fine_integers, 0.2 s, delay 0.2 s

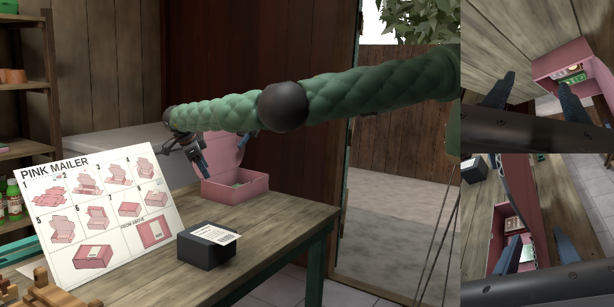R 931 73 171, 2 82 -57, 100 -5 -4, 47. L 858 365 144, -24 -44 -87, 65 -73 18, 66. Base. Camera 24 1490 538, 53 -81 -23, -83 -55 2
93051,7265,17089,-16961,-15824,-8453,4718,85825,36540,14404,25866,9174,-5515,6631,0,0,0

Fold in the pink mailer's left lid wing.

93071,7263,17082,-16952,-15804,-8466,4718,89786,37240,15654,23056,12043,-6976,6631,4,-1,4
